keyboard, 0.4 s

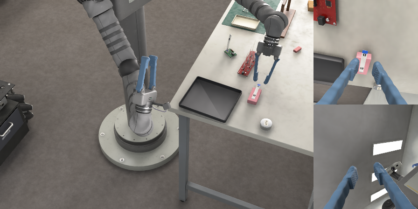R -67 1064 1221, 15 -85 51, 52 51 69, 36. L 408 1354 1408, -20 88 -42, 91 0 -42, 30. Camera 2217, -3 73 68, 100 4 0

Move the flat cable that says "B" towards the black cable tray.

L> a1 f12 w3
